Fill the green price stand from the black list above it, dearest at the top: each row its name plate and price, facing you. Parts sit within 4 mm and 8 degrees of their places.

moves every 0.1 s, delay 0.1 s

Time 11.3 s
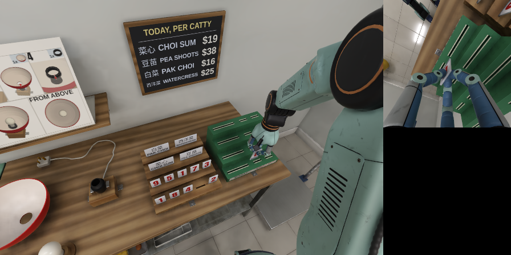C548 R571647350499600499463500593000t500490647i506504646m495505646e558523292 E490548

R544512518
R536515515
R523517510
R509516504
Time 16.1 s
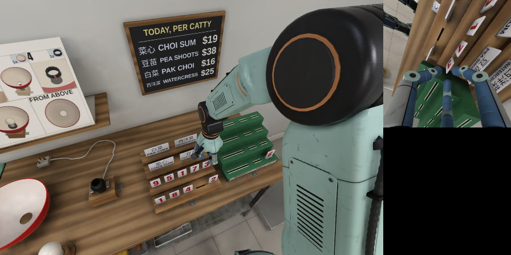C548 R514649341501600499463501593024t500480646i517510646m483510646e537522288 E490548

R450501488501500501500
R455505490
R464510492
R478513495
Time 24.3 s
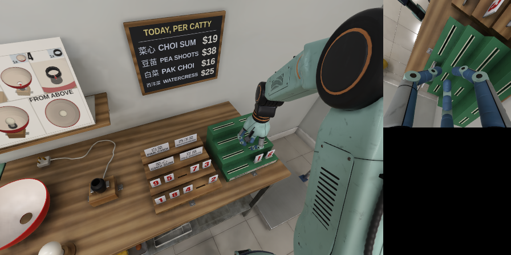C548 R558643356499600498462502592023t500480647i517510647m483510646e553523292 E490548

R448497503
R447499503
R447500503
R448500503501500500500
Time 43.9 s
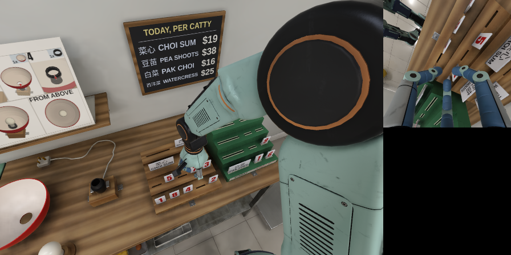C548 R500649326501600500463501593023t500480647i517510646m483510647e531519281 E490548

R452506475
R452507475500500501500
R457511477
R465514482
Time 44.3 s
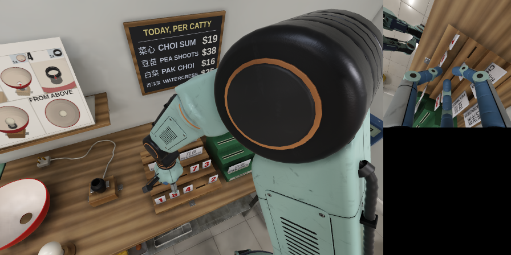C548 R479652314501600500463500593023t500480647i517510646m483510647e521522280 E490548

R478515489
R490514495
R498510499
R500506500
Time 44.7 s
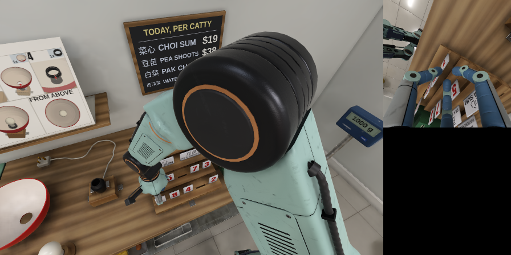C548 R469658309501600500463500593023t500480647i517510646m483510647e512526281 E490548

R500503500
hold
hold
R501508500t500505500i496498500m505497500
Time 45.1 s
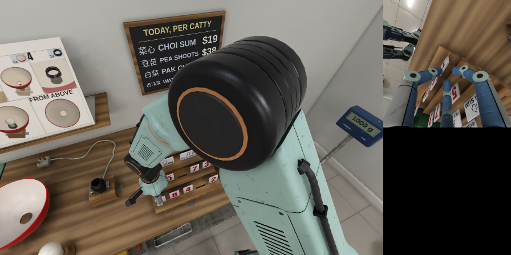C548 R468660309500600500463500593023t500480647i517510646m483510647e511527282 E490548

R501516499500501500500
R500516499t500505500i496498500
R500511499t500505500i496497500m505497500
R501507499t500505500i496497500m505497500
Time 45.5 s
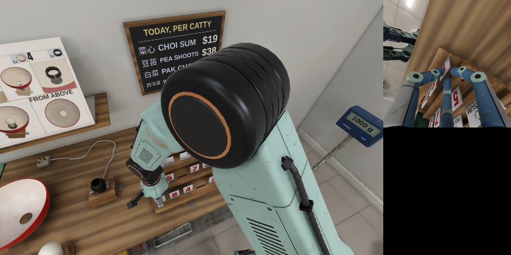C548 R469665308500600500464501593015t500485647i514508646m487507647e509530283 E490548

R501504498t500505500i496497500m505497500
R500503499t500501500i496497500
R500501499i495497500m500499499
R500494500i495497500
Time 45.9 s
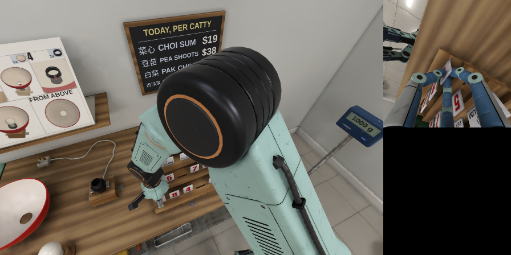C548 R469667308500600500463500593006t500488647i510506647m492506647e508531284 E490548

R500484500t500500499i495497499
R500472500t500505497i496497497m506496497
R500463500t500512494i490493492m514492492
R502458501t500518491i484490487m520488487
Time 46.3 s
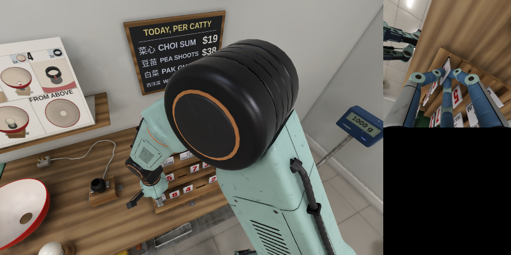C548 R469660308500600500464500593004t500487647i506504647m491505646e511527281 E490548

R506458503t500518491i482489487
R518466510m517488488
R531476518t500516491i483488487
R541486524
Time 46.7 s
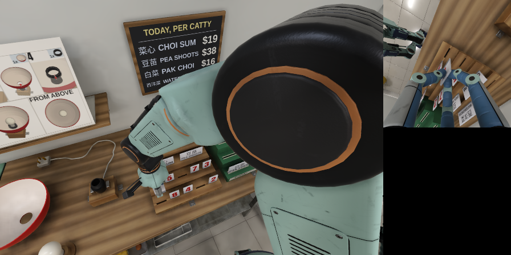C548 R474642311500600500463500593000t500490646i506504646m495505645e525517274 E490548

R547494527
R549499528
R549501528
R548502528
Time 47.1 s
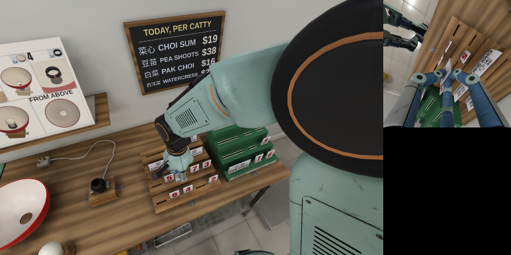C548 R495639323499600499464500593000t500490646i506504646m495504646e534516275 E490548

R549503528
R549503528
R550502528
R549502528
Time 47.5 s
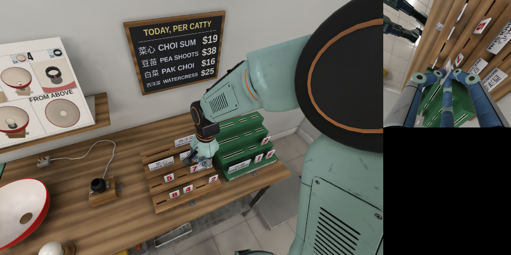C548 R513640334500600500463500593000t500490646i506504646m495504645e539516278 E490548

R548502528
R548502528m516487488
R549502529
R549502529
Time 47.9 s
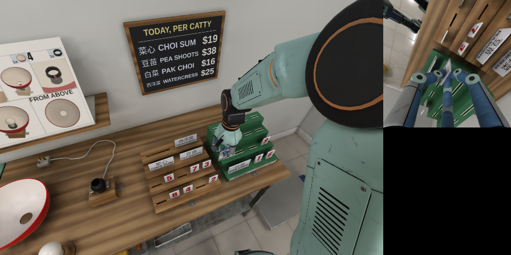C548 R535641346500600500463500593000t500490646i506504646m495504646e545518284 E490548

R549503528
R549503528
R548503528
R543506525
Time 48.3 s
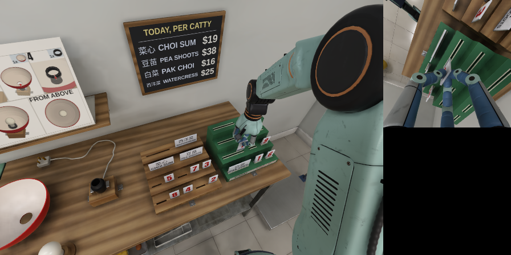C548 R556641358500600500463500593000t500490646i506504646m495504646e552523292 E490548

R537511521
R523514514
R509514506
R502511501i484487487m515486488
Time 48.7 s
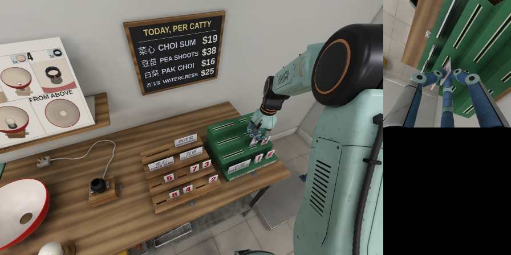C548 R572646367500600499463501593000t500490646i506504646m495504646e559529300 E490548

R500507500500500500500
hold
R500501500
hold
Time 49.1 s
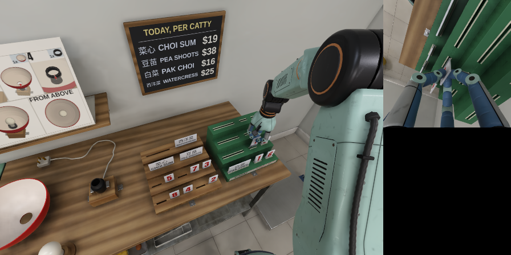C548 R573649368500600499463501593000t500490646i506504646m495504646e559531302 E490548

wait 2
R500502500500501500500
R500504500500502500500
R500506500
R499507500
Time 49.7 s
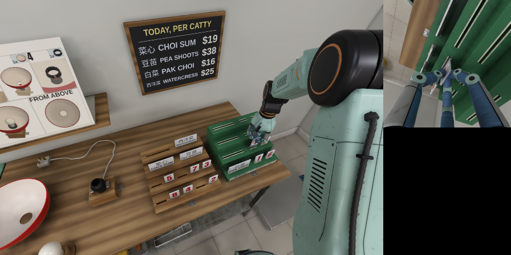C548 R573650368500600500465501594000t500490646i506504646m495504646e559531303 E490548

R499509500
R500509500
R500508501499500499500
R500507501
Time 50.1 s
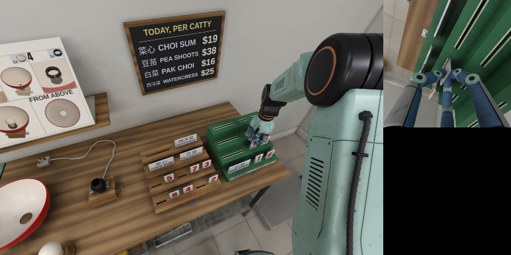C548 R572653368500600499465501594000t500490646i506504646m495504646e560533305 E490548

R499505500t500517490i484486487m514486488
hold
R500500500
hold
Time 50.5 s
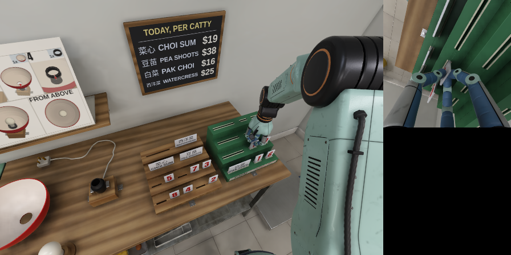C548 R572656368501600499465502594000t500489646i506504646m495504645e559534306 E490548

Rt500513493i488490491m511490492
Rt500505498i496496498m504496498
R500501500t500499500i501501500m499500500
Rt500497500i503502500m497502500
R500500500t500495499i504502499m496502499
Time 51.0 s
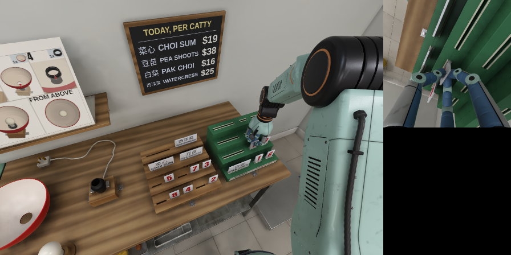C548 R572656368501600499465502594002t500488647i507504646m494504646e560534306 E490548

R500495500t500491499i509505500m489505500
R500488500t500492500
R500482500t500496500
R497479499m497502501
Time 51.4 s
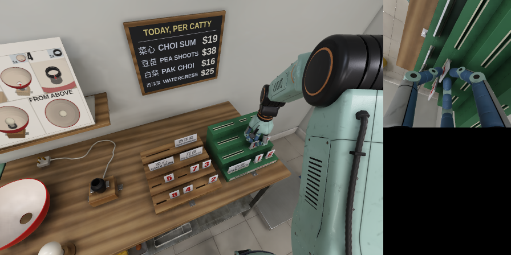C548 R572653368501600499465502594019t500480646i514508646m486508646e559533305 E490548

R486479497t500501500i502501500
R473483494t500501500
R460490492
R452496490
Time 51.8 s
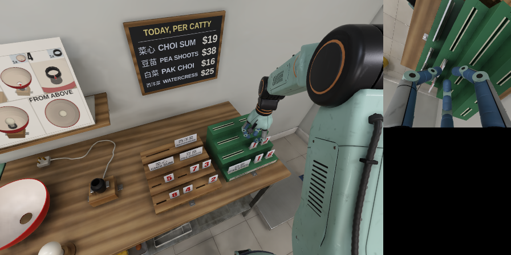C548 R566645366501600499465501594024t500480646i517510646m483510646e556528300 E490548

R448498489
R449499489500499501500
R448499488
R449499489
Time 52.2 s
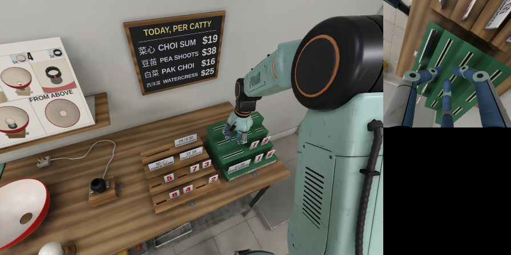C548 R544643362501600499465501594024t500480646i517510646m483510647e547525296 E490548

R448500489500500500500
R448500489
R448499489
R448499488500499501500
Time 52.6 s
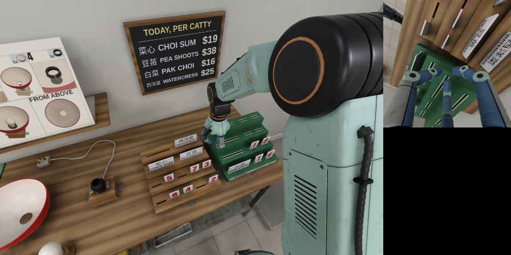C548 R522643357502600499464501593024t500480646i517510646m483510647e539525293 E490548

R448499488
R449499489
R447499490
R447500489
